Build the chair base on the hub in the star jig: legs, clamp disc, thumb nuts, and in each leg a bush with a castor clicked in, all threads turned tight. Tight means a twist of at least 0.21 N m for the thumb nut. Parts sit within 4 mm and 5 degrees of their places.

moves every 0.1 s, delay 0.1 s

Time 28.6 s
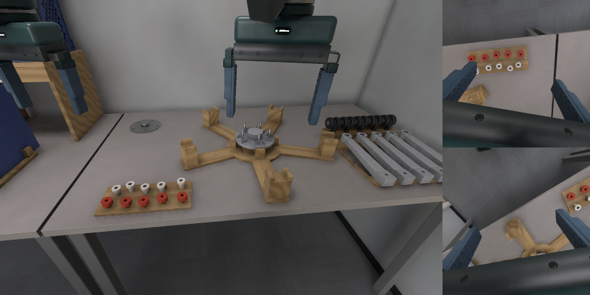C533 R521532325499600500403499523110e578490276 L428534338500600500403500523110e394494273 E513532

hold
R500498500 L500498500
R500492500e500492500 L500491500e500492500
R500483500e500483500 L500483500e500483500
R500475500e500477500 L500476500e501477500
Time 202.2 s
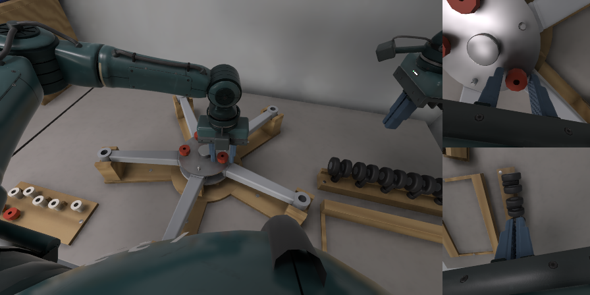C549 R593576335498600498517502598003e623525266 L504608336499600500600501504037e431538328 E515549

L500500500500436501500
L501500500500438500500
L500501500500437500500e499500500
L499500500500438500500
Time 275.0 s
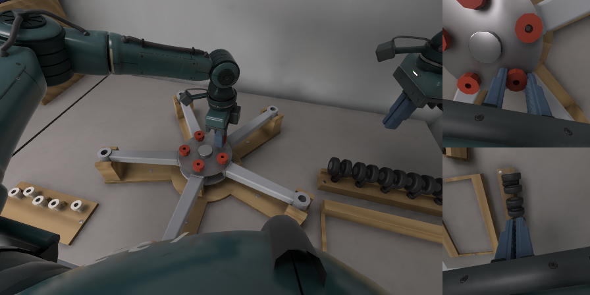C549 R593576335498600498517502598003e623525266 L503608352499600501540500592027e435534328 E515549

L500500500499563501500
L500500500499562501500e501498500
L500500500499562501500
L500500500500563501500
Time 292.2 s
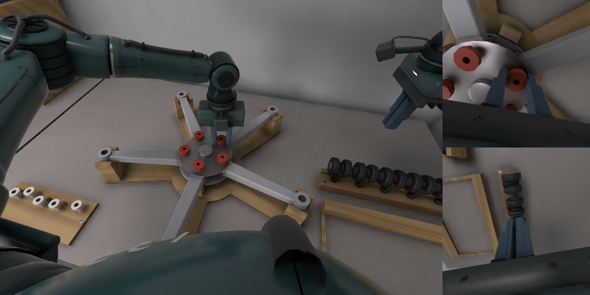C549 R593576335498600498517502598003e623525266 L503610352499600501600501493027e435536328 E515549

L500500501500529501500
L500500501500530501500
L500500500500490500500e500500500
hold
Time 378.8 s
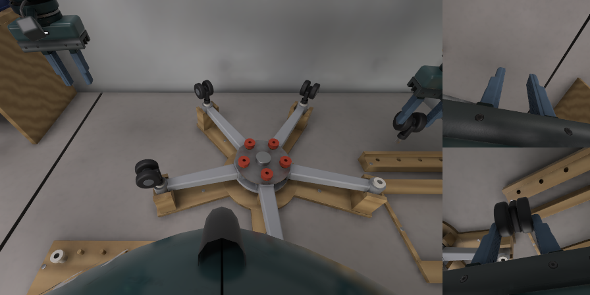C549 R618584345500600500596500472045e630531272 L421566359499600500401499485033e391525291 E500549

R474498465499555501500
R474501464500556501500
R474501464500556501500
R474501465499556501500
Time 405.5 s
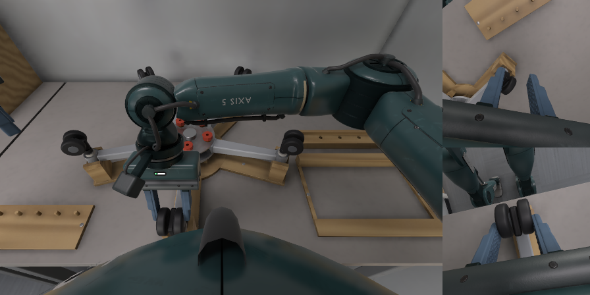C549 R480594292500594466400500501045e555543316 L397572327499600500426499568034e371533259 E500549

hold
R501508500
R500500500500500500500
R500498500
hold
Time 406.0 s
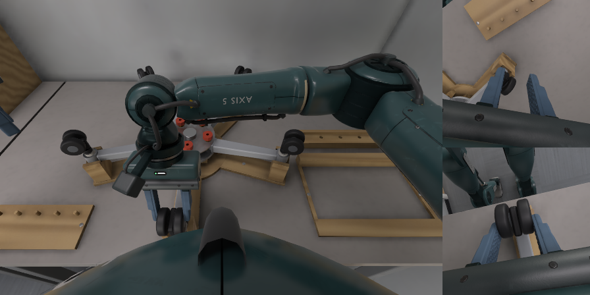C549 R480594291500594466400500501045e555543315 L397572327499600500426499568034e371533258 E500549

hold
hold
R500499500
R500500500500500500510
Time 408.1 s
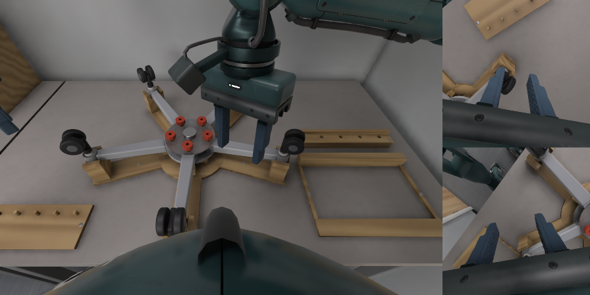C549 R513564307499599485424509564054e588520308 L397571327499600500426499568034e371533258 E500549

R549500523509530497500e543496474
R540500519507524498500
R531500515505518499500
R517500508503510499500
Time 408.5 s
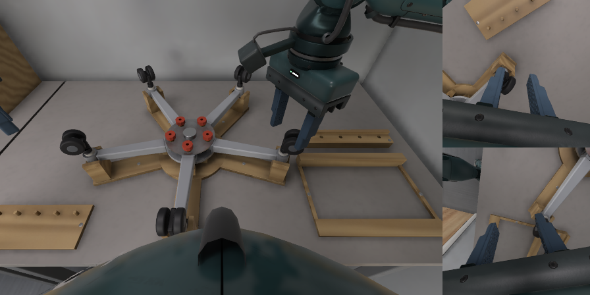C549 R533564316499600497457502590054e606519298 L397571327499600500426499568034e371533259 E500549

hold
hold
hold
hold
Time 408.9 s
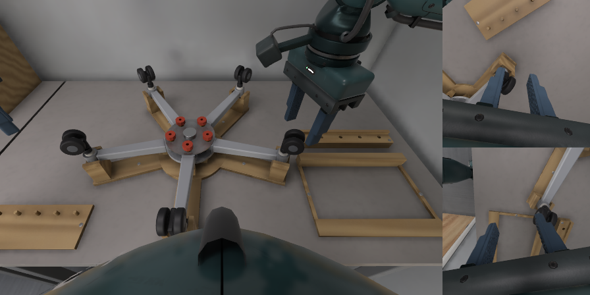C549 R538564318500600500465500594054e609520296 L397571327499600500426499568034e371533259 E500549

hold
hold
hold
hold
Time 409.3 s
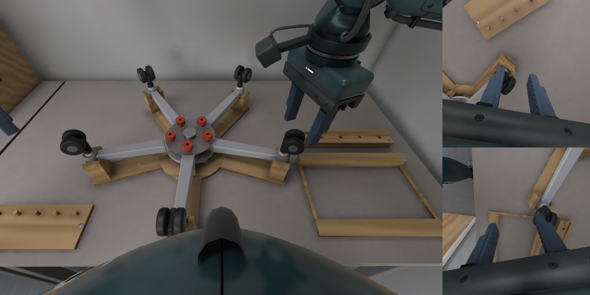C549 R538564318500600500465500594054e609520296 L397571327499600500426499568034e371533259 E500549

hold
hold
hold
hold
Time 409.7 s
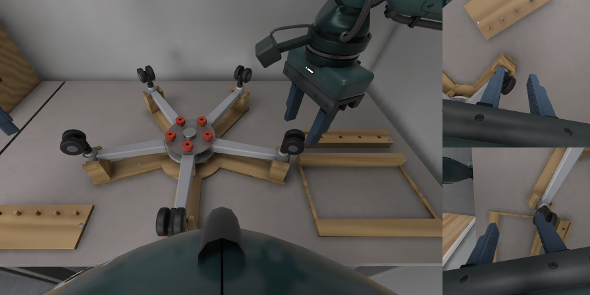C549 R538564318500600500465500594054e609520296 L397571327499600500426499568034e371533259 E500549

done
